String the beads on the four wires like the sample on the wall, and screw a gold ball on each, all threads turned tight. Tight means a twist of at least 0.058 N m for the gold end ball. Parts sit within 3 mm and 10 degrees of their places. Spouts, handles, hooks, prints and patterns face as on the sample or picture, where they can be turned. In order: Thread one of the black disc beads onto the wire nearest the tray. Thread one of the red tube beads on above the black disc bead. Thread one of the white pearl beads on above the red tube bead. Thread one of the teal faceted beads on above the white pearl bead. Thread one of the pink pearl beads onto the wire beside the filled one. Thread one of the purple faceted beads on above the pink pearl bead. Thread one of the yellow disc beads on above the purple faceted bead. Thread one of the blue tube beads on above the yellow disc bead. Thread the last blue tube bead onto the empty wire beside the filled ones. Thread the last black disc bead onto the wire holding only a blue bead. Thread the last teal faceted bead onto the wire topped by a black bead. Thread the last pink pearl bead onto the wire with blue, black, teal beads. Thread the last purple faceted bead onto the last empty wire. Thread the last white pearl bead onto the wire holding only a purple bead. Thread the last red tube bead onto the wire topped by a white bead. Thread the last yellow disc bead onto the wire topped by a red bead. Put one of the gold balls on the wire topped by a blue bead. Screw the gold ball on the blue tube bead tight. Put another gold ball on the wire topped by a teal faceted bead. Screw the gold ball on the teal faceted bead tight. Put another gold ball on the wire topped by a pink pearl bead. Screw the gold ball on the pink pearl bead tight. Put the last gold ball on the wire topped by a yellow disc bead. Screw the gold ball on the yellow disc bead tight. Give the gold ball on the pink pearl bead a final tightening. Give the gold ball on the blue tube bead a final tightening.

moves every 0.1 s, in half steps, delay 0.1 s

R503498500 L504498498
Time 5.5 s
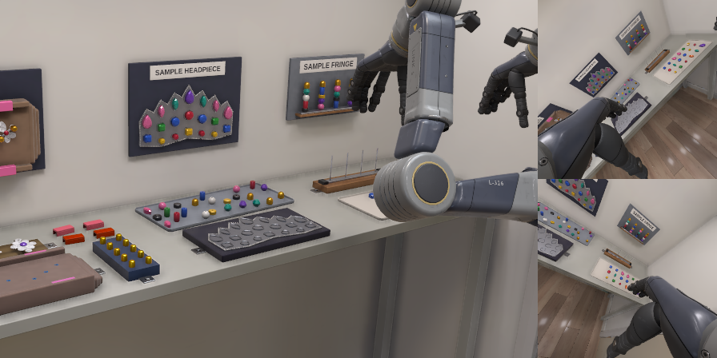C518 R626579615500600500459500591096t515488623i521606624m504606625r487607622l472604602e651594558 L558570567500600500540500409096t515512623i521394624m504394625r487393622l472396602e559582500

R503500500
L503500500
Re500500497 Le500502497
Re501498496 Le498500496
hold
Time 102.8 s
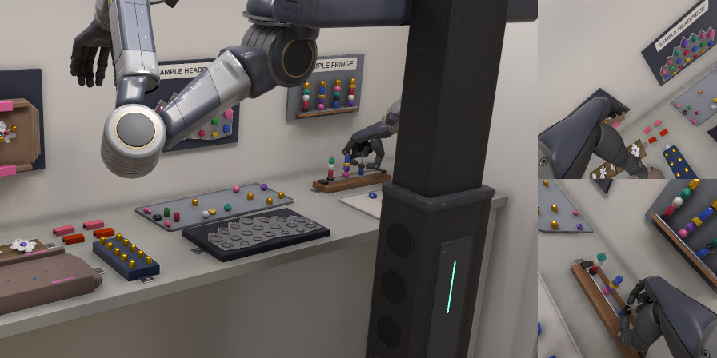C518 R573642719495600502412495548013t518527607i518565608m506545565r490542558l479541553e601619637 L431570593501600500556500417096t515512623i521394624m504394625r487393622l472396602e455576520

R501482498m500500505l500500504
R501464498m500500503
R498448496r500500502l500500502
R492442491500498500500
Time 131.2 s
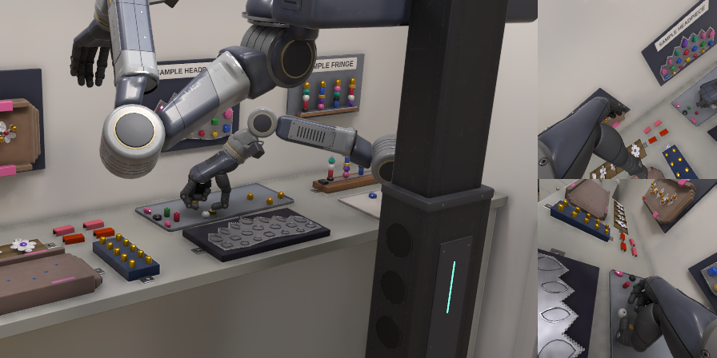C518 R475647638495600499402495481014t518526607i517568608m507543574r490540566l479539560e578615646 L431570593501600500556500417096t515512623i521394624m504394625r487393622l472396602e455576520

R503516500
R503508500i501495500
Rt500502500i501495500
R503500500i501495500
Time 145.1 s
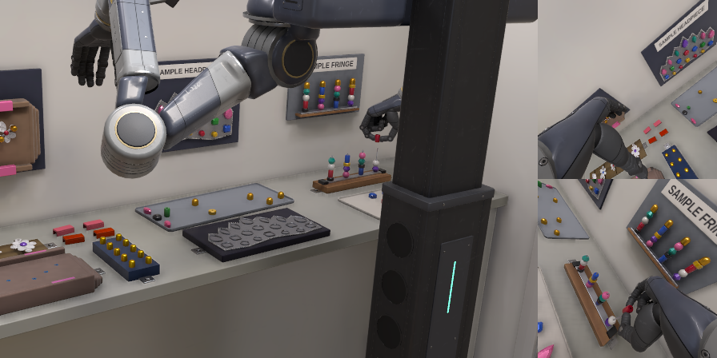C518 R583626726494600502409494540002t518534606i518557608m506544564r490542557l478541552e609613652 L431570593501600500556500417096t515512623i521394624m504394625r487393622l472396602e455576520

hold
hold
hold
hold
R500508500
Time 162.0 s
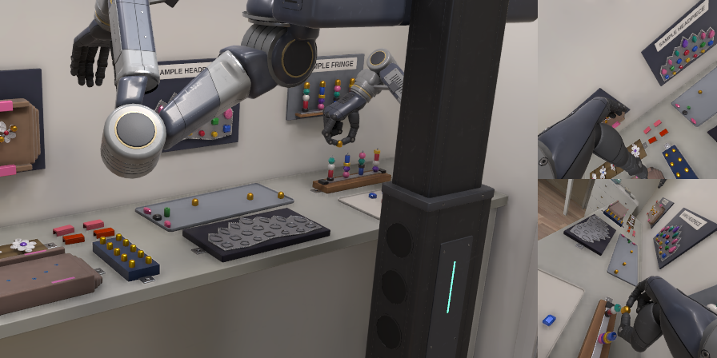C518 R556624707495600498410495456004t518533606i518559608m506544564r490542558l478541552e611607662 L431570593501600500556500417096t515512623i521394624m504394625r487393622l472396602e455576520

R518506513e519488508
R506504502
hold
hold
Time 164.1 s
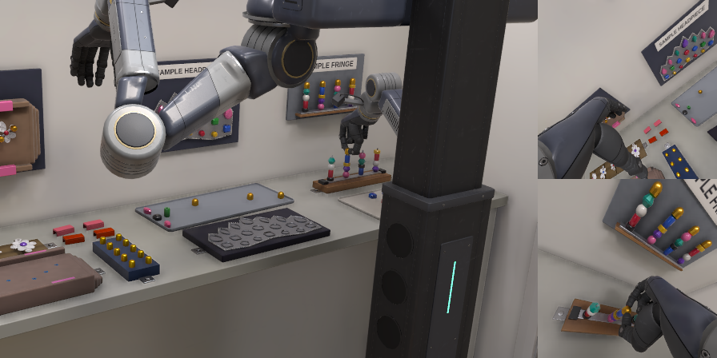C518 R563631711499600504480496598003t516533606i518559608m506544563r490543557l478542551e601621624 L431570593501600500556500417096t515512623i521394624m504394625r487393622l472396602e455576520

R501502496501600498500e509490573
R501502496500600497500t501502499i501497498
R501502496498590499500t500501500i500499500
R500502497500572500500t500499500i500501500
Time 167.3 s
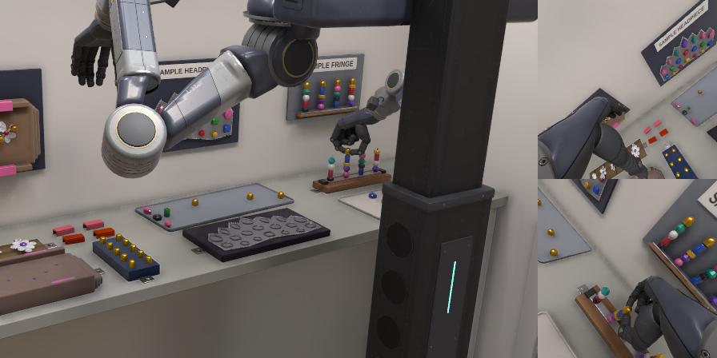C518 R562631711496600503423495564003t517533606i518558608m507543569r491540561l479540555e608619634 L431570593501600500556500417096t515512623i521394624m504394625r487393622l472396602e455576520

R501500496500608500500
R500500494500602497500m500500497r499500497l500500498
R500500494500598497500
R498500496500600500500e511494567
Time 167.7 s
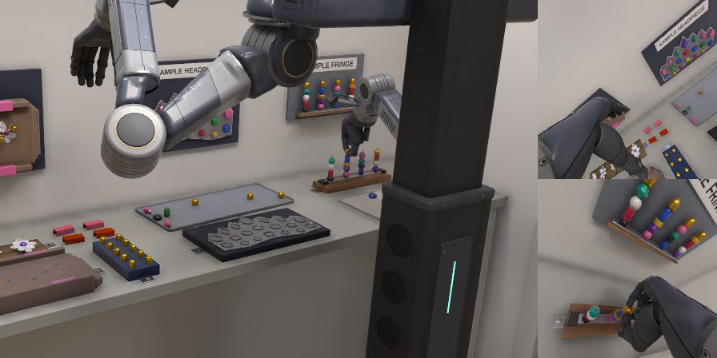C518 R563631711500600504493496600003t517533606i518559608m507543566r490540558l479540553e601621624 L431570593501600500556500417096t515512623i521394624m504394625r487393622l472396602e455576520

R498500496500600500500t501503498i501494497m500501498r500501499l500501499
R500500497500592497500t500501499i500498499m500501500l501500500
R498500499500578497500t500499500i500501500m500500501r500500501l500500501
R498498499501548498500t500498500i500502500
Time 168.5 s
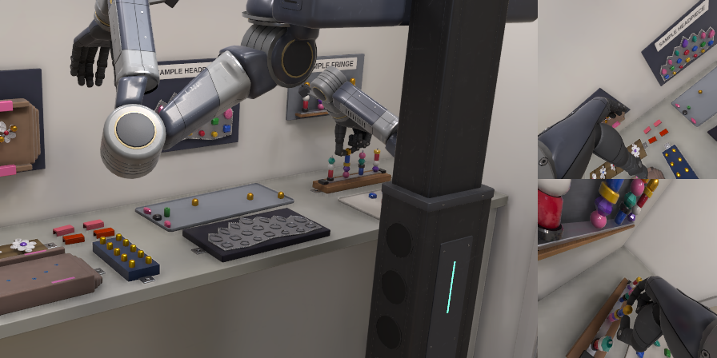C518 R562631710503600504571495571010t517528607i518563608m507544566r490540559l478540554e598616647 L431570593501600500556500417096t515512623i521394624m504394625r487393622l472396602e455576520

R502500501500472500500t500500499i500502500m500500506r500499504
R503500500500440500500m500500505r500500502l501499502
R503500500500418500500r500500502l500500502
R503500500500404500500r500500502
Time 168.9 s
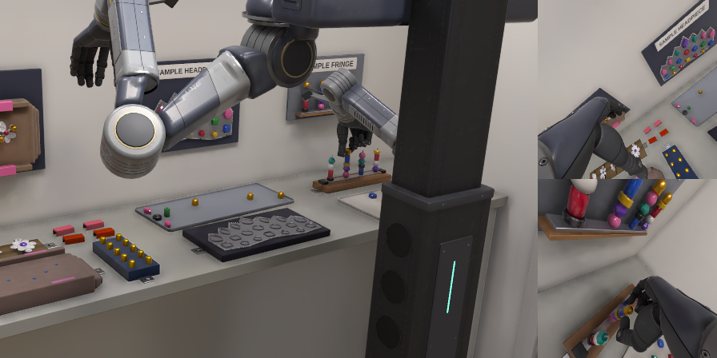C518 R562631710502600504545496589013t517527607i517566608m507543573r490539563l479538557e601618641 L431570593501600500556499417096t515512623i521394624m504394625r487393622l472396602e455576520

R502500501502400501500
R500498503502402501500r500500502l500500501
R500498503502402501500l500500501
R500500503502396501500r500501501e522496521
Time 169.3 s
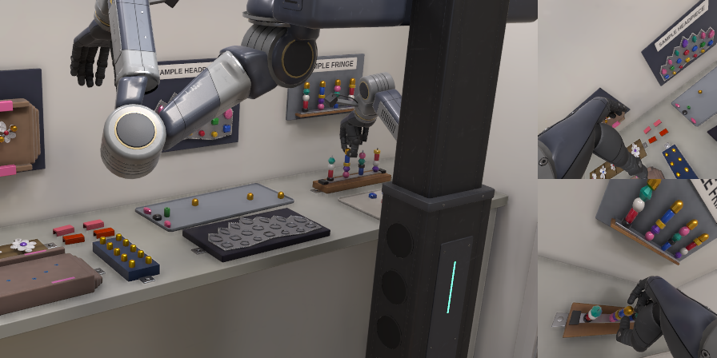C518 R562631710499600504473496596012t517528606i517566608m507543574r490539565l478538558e601621625 L431570593501600500556500417096t515512623i521394624m504394625r487393622l472396602e455576520

R502500501502390501500t500505500i500495500r500501501
R503500500500386503500l501501501
R500500500499384502500i500495500
R500498500500384500500t500498500i501494500
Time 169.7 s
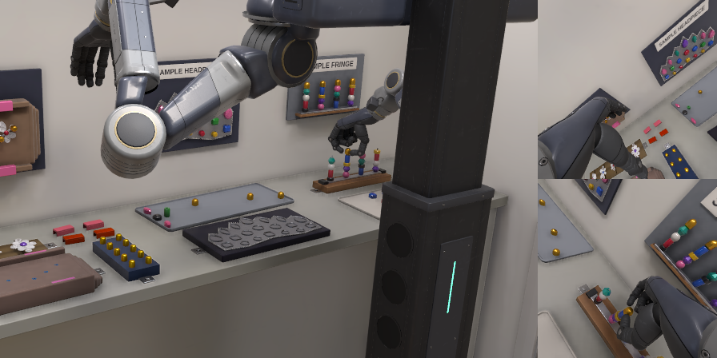C518 R561632711496600502410495544007t517531607i518562608m507543574r490540566l479539559e609619635 L431570593501600500556500417096t515512623i521394624m504394625r487393622l472396602e455576520

R500498500499386502500i501494500
R500498497499400502500i501494500
R500498497499432502500t500501499i500499499e513458568
R503498497500494500500t500504498i500497497m500500499r500500499l500500499
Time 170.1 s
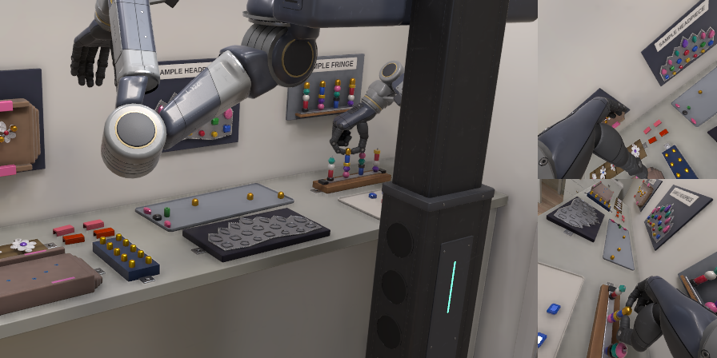C518 R561631711495600499406495467007t517529607i519557609m507543574r490540566l479539560e617608657 L431570593501600500556500417096t515512623i521394624m504394625r487393622l472396602e455576520

R507498498500554500500t501506497i501496496m500500497r500500497l500500497
R505500497500592500500t501506498i501494497
R504500498498610499500i501493497m500500497r500500497
R503498497498616499500m500500497r500500497l501500498
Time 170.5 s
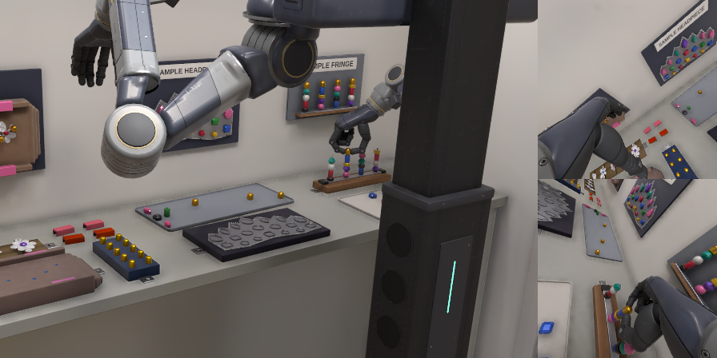C518 R562632711495600501401495512003t517532606i518558608m507543571r490540563l479539557e616612650 L431570593501600500556500417096t515512623i521394624m504394625r487393622l472396602e455576520

R503498497500616500500t501504498m500500497l501501498
R501500496500614500500m500500497r500500497l501501498
R501500496501612498500m500500497r500500497l500500498
R501500496501606498500
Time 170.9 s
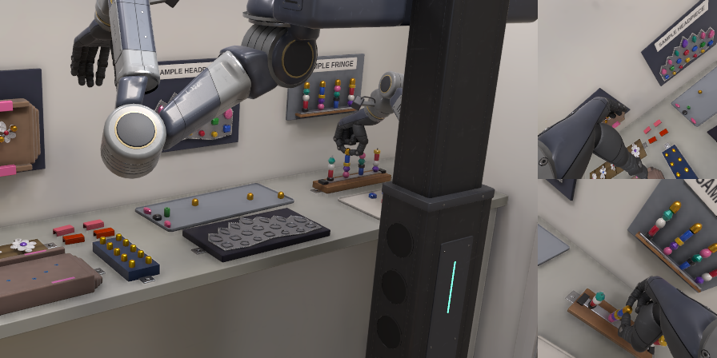C518 R562632711497600503445496584003t517533606i518558608m507544567r490540560l479540555e604620628 L431570593501600500556500417096t515512623i521394624m504394625r487393622l472396602e455576520

R500500494501600498500m500500497r500501497l500500498
R498500496501600498500
R498500496501602498500e511488583
R500500497501598498500t500502499i501495498
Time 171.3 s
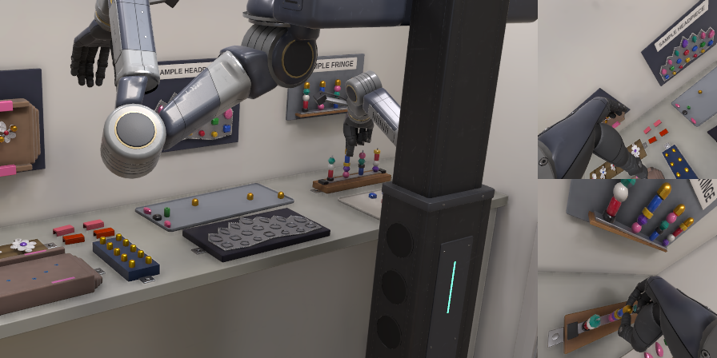C518 R563632710501600504519496598003t517533606i518559609m507544564r491541557l479540553e602621628 L431570593501600500556500417096t515512623i521394624m504394625r487393622l472396602e455576520

R500498497501588498500t500501500i500499500m500500501r500500501
R498498499501568498500t500499500i500501500r500499501l500500501
R498498499501536498500t500497500i500502500
Rt501495501i500503499
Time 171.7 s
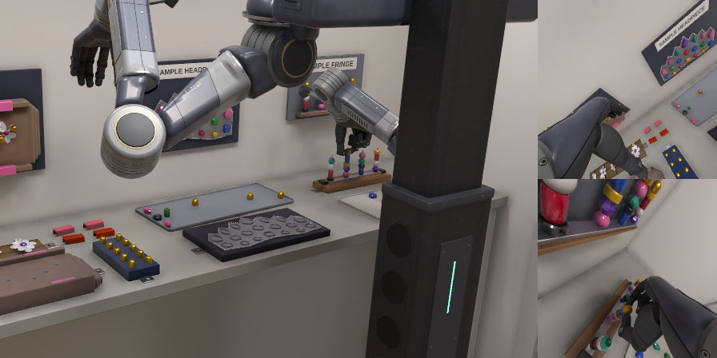C518 R562631710504600504569495572004t517533606i518560609m507544565r491540558l479540553e599617646 L431570593501600500556500417096t515512623i521394624m504394625r487393622l472396602e455576520

Rt500493501i499507499m500500502r500500501l500500501
Rt500497500i499507499m500500505r500500502l500500503
R503500500500492500500i500504499m500500506r499501504
R503500500499464502500m500500506r499500504l500500503
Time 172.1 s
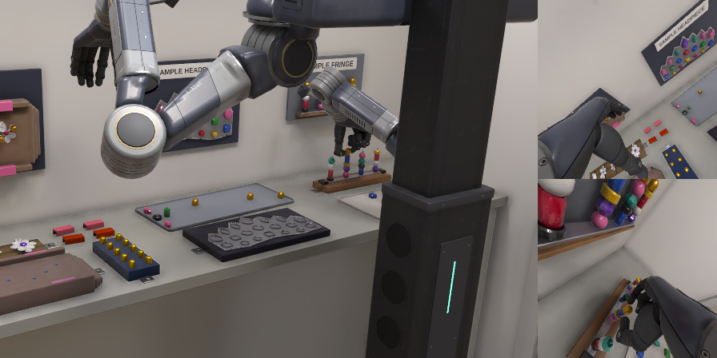C518 R562631710504600504570494571014t517527607i517567608m507543568r491540560l478540555e598616647 L431570593501600500556500417096t515512623i521394624m504394625r487393622l472396602e455576520

R504500501499436502500i500499500m499500504r500500504
R503500500500414500500m499500503r500500504l500500502
R503498500502404501500r500500502
R502498501502402501500m500500501r500500502
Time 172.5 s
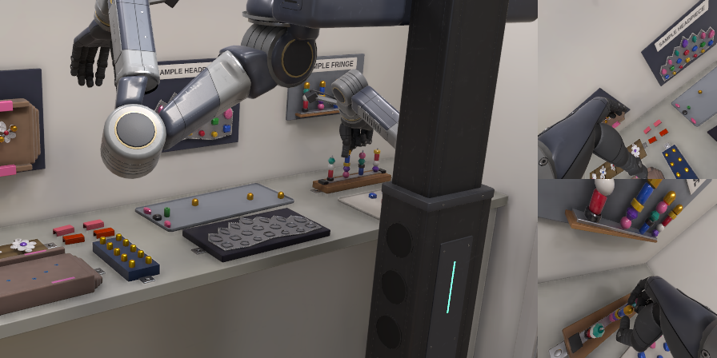C518 R562632710502600504525496597013t517527606i517567608m506543573r490540565l478540558e602619635 L431570593501600500556500417096t515512623i521394624m504394625r487393622l472396602e455576520

R500498503502402501500l500499501
R500500503502400501500
R500500503502394501500e527496530
R503500503502390501500t500505500i500495500l501500501
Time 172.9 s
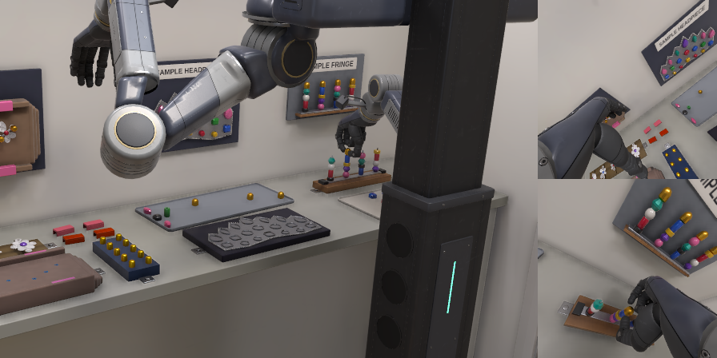C518 R562631711498600504451495587012t517528606i517567608m506543574r490540566l478539559e602621624 L431570593501600500556500417096t515512623i521394624m504394625r487393622l472396602e455576520

R504500501499386502500
R501500498499382502500i501495500
R500498497499382502500t500497500i501495500
R498498499499390502500i501495500
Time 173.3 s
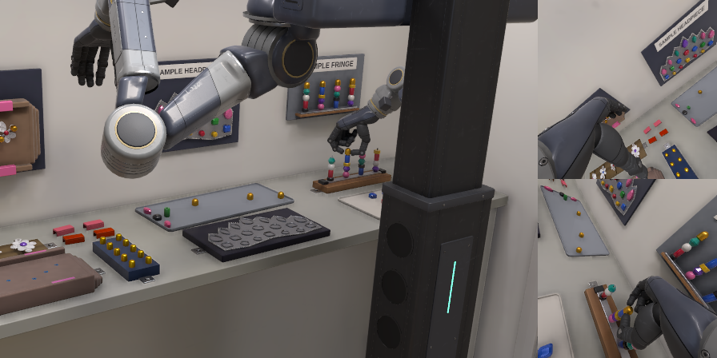C518 R562632711495600501402495518006t518531607i518562608m506543574r490540566l479539560e613616642 L431570593501600500556500417096t515512623i521394624m504394625r487393622l472396602e455576520

R498498499499406502500t500497500i501495500e524444596
R501498498500442500500i500494500
R504498498500506500500t500501500i500498499
R505500497500562500500t500504498i500497497m500500498r500500498l500500498
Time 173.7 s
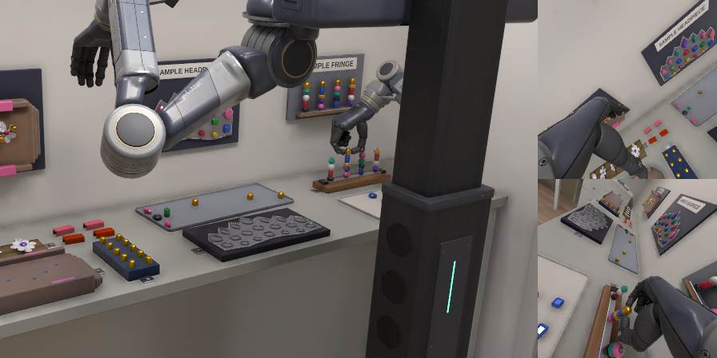C518 R561631711495600498407495464007t517528607i518558609m506543574r490540566l479539560e619606661 L431570593501600500556499417096t515512623i521394624m504394625r487393622l472396602e455576520

R507500498500598500500t500506498i501495496m500500497r500500497l500500497
R506500500500612500500m500500497
R506498500500616500500t501505499i501493497m500500497r500500497l501500497
R504498498500616500500m500500497r500500497
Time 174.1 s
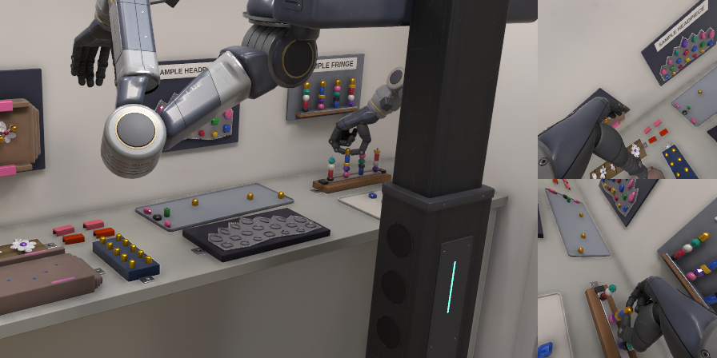C518 R562632711495600502407495537003t517532606i518558608m506543571r490540563l479539557e614616642 L431570593501600500556500417096t515512623i521394624m504394625r487393622l472396602e455576520

R504498498498614499500m500500497l501501498
R503498497498610499500m500500497r500500497l500500498
R503500497501604498500t500503498m500500497l500500498
R503500497501598498500
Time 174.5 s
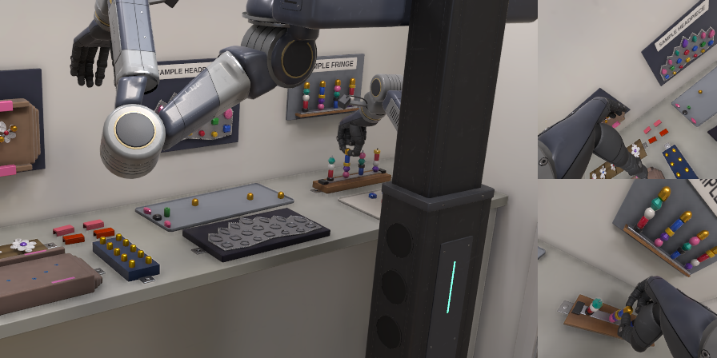C518 R562632711498600504468496594003t518533606i518558609m506543567r491540560l479540554e602621625 L431570593501600500556500417096t515512623i521394624m504394625r487393622l472396602e455576520

R501500496500598497500m500500497r500501497l500501498e513492556
R501500496500600497500
R503500497501596498500t500501499i501496498m500500499r500500499l500500499
R503498497501586498500t500499500i500499500m500500502r500499502l500499501
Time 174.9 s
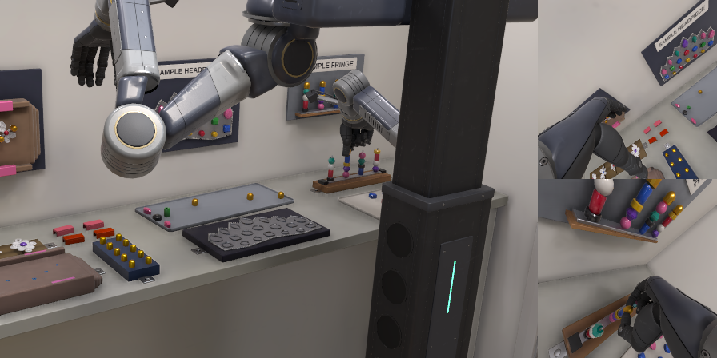C518 R563632710502600504541495591003t518533606i518558608m506543564r491541557l479541552e603619634 L431570593501600500556500417096t515512623i521394624m504394625r487393622l472396602e455576520

R501498496501562498500t500498500i500502500m500500502
R501498498500528500500t500497500i500503500
Rt500496500i500503499
Rt499494501i499507499m500500502r500500502l500500502
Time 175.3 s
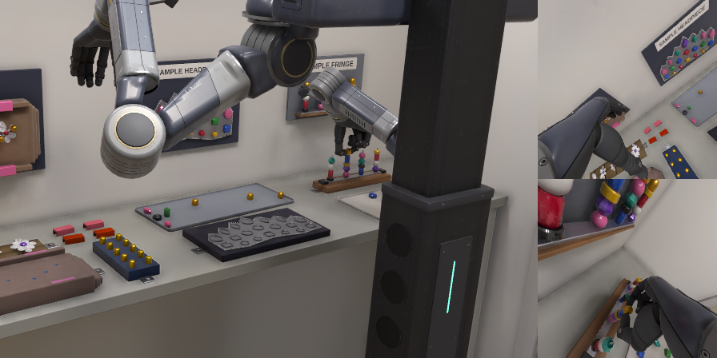C518 R562631710504600504571495570007t518531606i518561609m506543566r491539559l479540553e599616647 L431570593501600500556500417096t515512623i521394624m504394625r487393622l472396602e455576520

Rt499497500i499506499m500500505r500501504l501499502
R501500498500486500500t499499500i499504500m500500506l501499503
R502500501500460500500m500500505r499501503l501499503e522510471
R503500500500436500500t500501500m500500503r499500502l500500502
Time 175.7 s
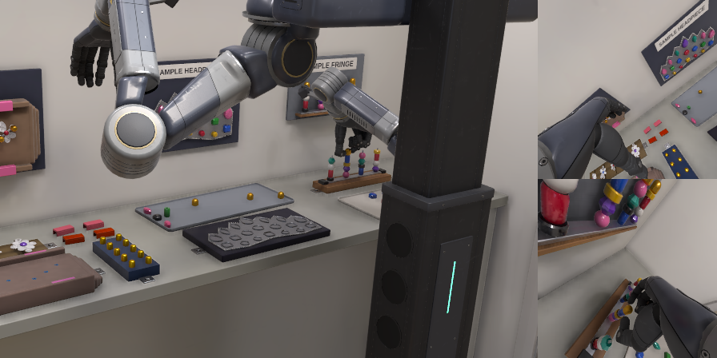C518 R562631710503600504565495576013t517527606i517567608m506543571r491540563l479539556e599616646 L431570593501600500556500417096t515512623i521394624m504394625r487393622l472396602e455576520

R503500500499414502500i500499500m500500502r500500502l500500502
R502498501499404502500r500500502
R502498501502404501500
R502500501503404503500l500500501
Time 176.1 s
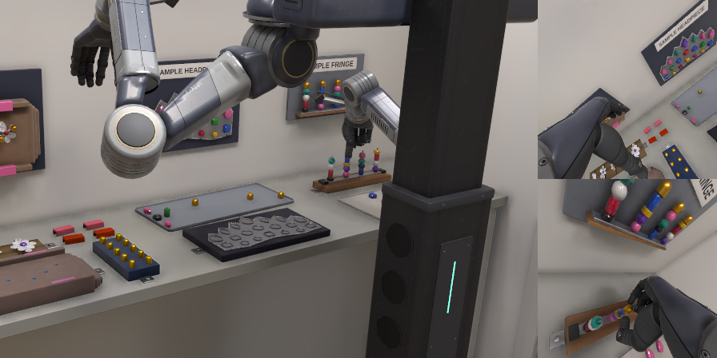C518 R562632710501600504505496600012t517527606i517566608m506543574r490540565l479538558e603620630 L431570593501600500556500417096t515512623i521394624m504394625r487393622l472396602e455576520

R500500503502402501500
R500498503502400501500l500501501
R503498503502398501500e544488556
R502500501500398503500t501505500i501495500
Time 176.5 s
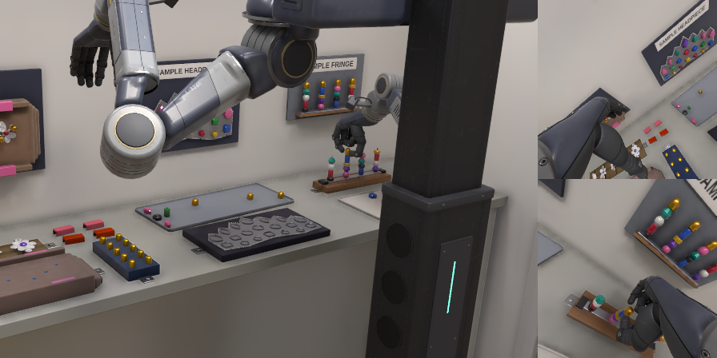C518 R562632711497600504435495576012t517528607i517566608m506543574r490540566l479539559e604620627 L431570593501600500556500417096t515512623i521394624m504394625r487393622l472396602e455576520

R503500500499398502500
R501498498499398502500t500504500i501495500
R500498497500400500500t499498500i500495500
R498500499500406500500i500495500
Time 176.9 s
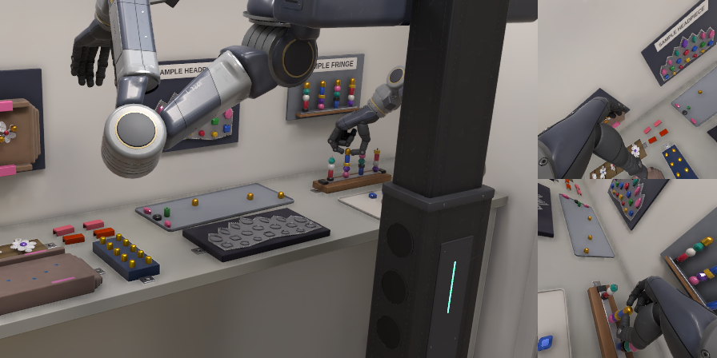C518 R561632711495600501401495509006t518531607i518561608m506543574r490540566l479539560e616614645 L431570593501600500556500417096t515512623i521394624m504394625r487393622l472396602e455576520

R500498500499418502500i500495500
R501498498499452502500t500500499i500499499
R503500497500512500500t501503499i501497498r500500499l500500499e505504491
R505500497498564499500t501506498i501495497m500500497r500500497l500500497
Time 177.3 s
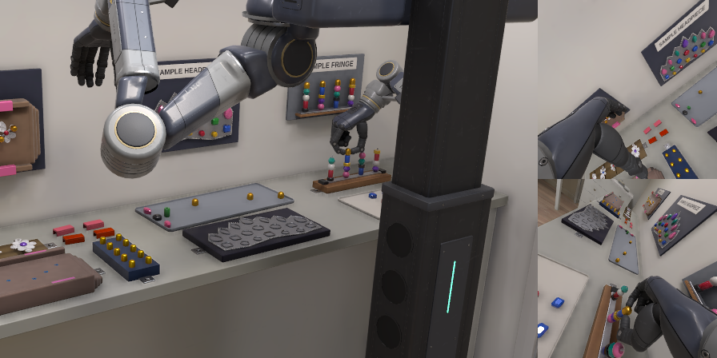C518 R561632711495600498407494464007t517529606i518558608m506543574r490540566l479539559e619605661 L431570593501600500556499417096t515512623i521394624m504394625r487393622l472396602e455576520

R505498497500596500500i501495497l501500497
R504498498500612500500i501495497m500500497r500500497
R504498498500616500500i501494497m500500497r500500497l501501498
R503498497501616498500m500500497l500500498
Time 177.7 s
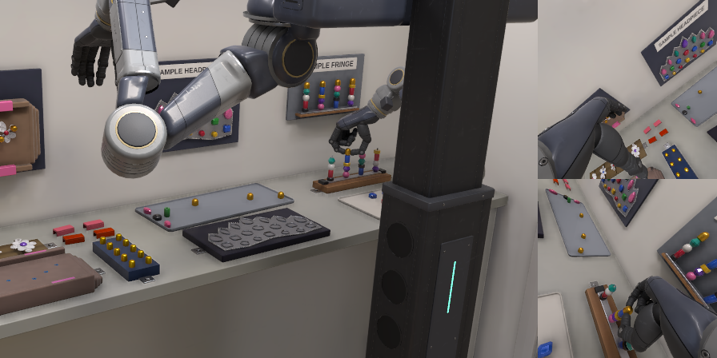C518 R562632711495600501407495537003t517532606i518558608m506543571r490540563l479539557e615615643 L431570593501600500556500417096t515512623i521394624m504394625r487393622l472396602e455576520

R503498497500616497500m500500497r500500497l500500498
R503498497500612500500m500500497r500500497l500500498
R501498496501604498500
R501498496501598498500t500502498m500500497r500501497l500501498
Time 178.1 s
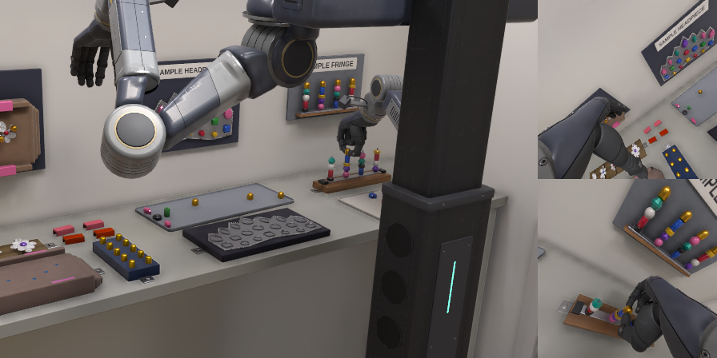C518 R562632711498600504467496594003t518533606i518558608m506543567r490540559l479540554e603621625 L431570593501600500556500417096t515512623i521394624m504394625r487393622l472396602e455576520

R501500496501598498500e514494554
R501500496501598498500
R501498496501594498500t500501499i501496498
R501498496501586498500t500500501i500499500m500500501r500499501l500500501
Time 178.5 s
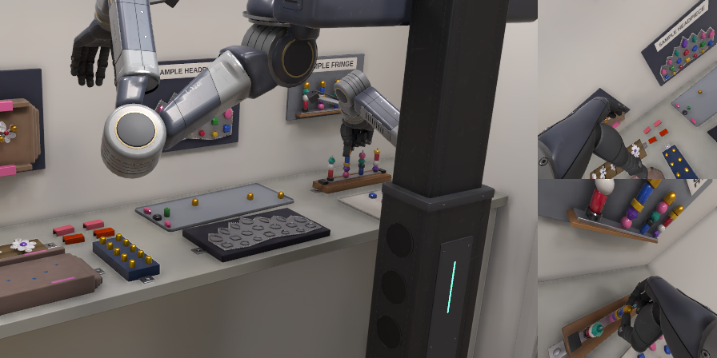C518 R563632710502600504539495592003t518533606i518559608m506543564r490541557l479541552e604619634 L431570593501600500556500417096t515512623i521394624m504394625r487393622l472396602e455576520

R500498497498564499500t500498500i500501500
R501498498498530499500t500497500i500503500
R501498498500508500500t500495501i500503500
Rt500495500i499507499m500500502r500500502l500499501
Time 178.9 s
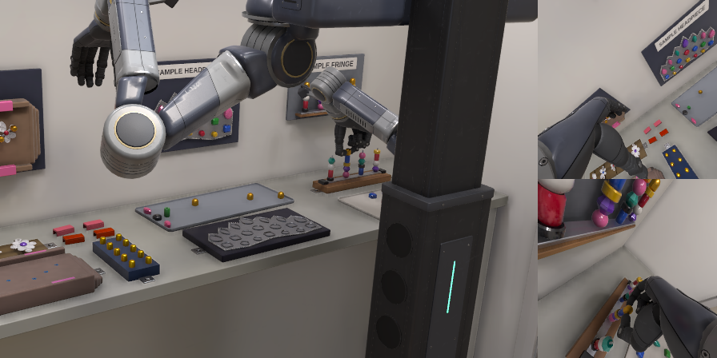C518 R562632710504600503571495571006t518531606i518561608m506543565r490540558l478541553e599616648 L431570593501600500556500417096t515512623i521394624m504394625r487393622l472396602e455576520

Rt500498500m500500505l500500502
R503500500500490500500i499503499m500500506r500501504l500500503
R504500501500460500500m500500506r500500504l500500503
R504500501500432500500r500500504l500500503
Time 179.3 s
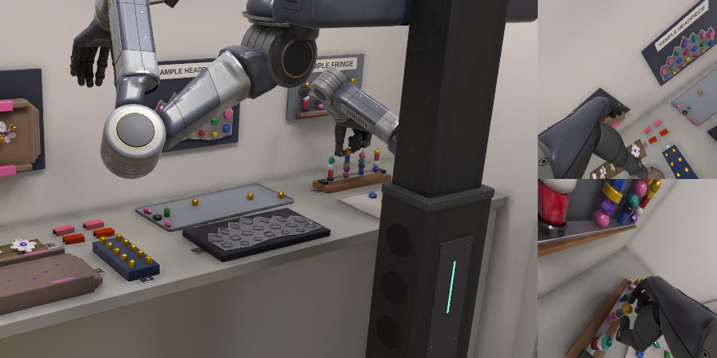C518 R562632710503600504566495575012t518528606i517567608m506543571r490540561l478540555e600616647 L431570593501600500556500417096t515512623i521394624m504394625r487393622l472396602e455576520

R503500500500414500500m500500503r500500504
R500498500500406503500r500500502
R502498501500404503500r500500502l501499502
R502498504502404501500
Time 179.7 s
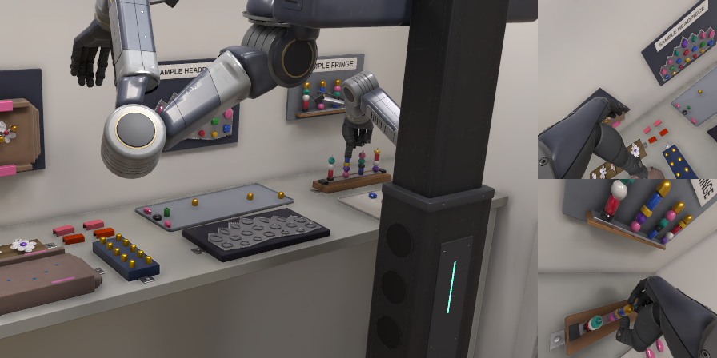C518 R562632710500600504505496600012t518528606i517567608m506543574r490540565l478540558e603620630 L431570593501600500556500417096t515512623i521394624m504394625r487393622l472396602e455576520

R500500503502400501500e508500491
R500500503502394501500
R502500501502390501500t500505500i501495500
R503500500500386503500e567474585
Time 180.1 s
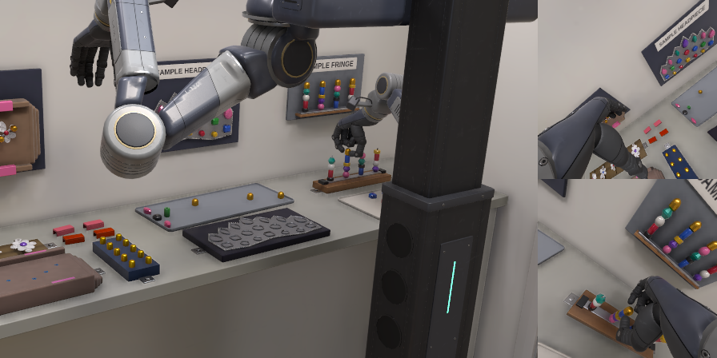C518 R562632711497600503434496575012t518528606i517566608m506543574r490540566l479539559e605620627 L431570593501600500556500417096t515512623i521394624m504394625r487393622l472396602e455576520

R503500500500384503500
R501498498500382500500t499497500i500495500
R498498499500388500500i500495500
R500498500499406502500i500495500
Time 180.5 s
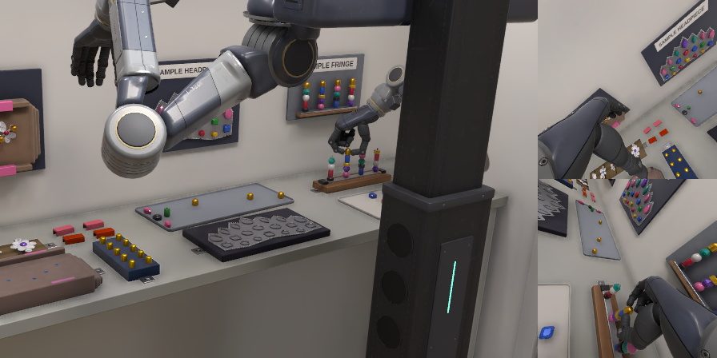C518 R561632711495600501400495496006t518530607i518560608m506543574r490540566l479539559e618612648 L431570593501600500556500417096t515512623i521394624m504394625r487393622l472396602e455576520

R501498498497442500500t500500499i500499499
R503498497500506500500t501504499i501498498m500501499r500500498l500500499
R505500497500564500500t501506498i501496497m500500497r500500497l500500497e501536440
R507500498500596500500t501506498i501495497
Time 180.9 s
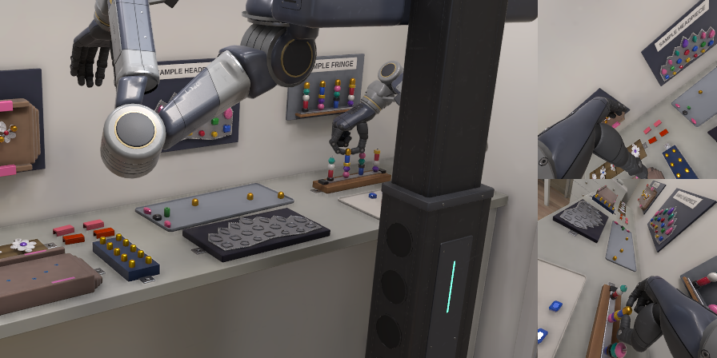C518 R561632711495600499403495476006t517530606i519559607m506543574r490540565l479539559e620606659 L431570593501600500556499417096t515512623i521394624m504394625r487393622l472396602e455576520

R504498498500610500500t501505498i501494497m500500497r500500497
R504498498500618500500m500500497r500500497l501501498
R503498497500618500500i501493498m500500497l501501498
R503498497500614500500m500500497r500500497l501501498
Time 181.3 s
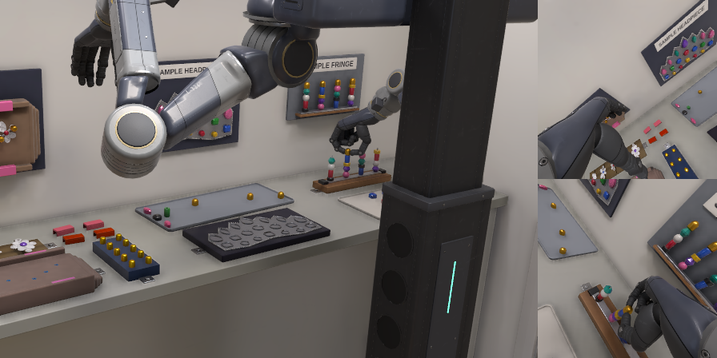C518 R562632711496600502418495557003t518533605i519559607m507543570r491540562l479540556e613617637 L431570593501600500556500417096t515512623i521394624m504394625r487393622l472396602e455576520

R503498497501610498500i501493497m500500497l500500498
R503500497500604497500m500500497r499500497l500500498
R501500496500600500500
R501500496501598498500m500500497r500501498l500501498e514494554
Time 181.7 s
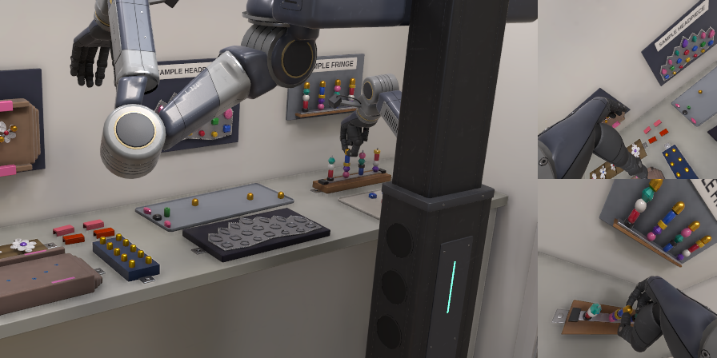C518 R563632711499600504485496599003t518533606i518559608m507543566r490540559l479540553e602621624 L431570593501600500556500417096t515512623i521394624m504394625r487393622l472396602e455576520

R501500496500598497500
R503500497501594498500t500502499i501496498m500500499
R501498498501584498500t499500500i500499500m500500501r500499501l500499501
R501498498500564500500t500498500i500501500m500500502
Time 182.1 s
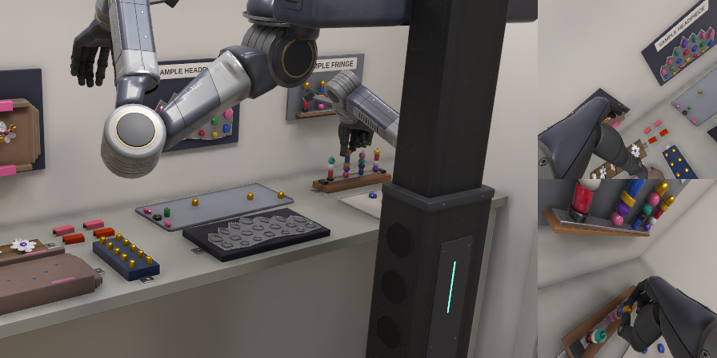C518 R563632710503600505554495584003t518533606i518559608m507543564r491541557l479541552e603618640 L431570593501600500556500417096t515512623i521394624m504394625r487393622l472396602e455576520

R501498498500532500500t500497500i500503500
Rt500496501i499504499
Rt500495501i499506500m500500502r500500502l500500502
Rt499497500m500500505l501499504
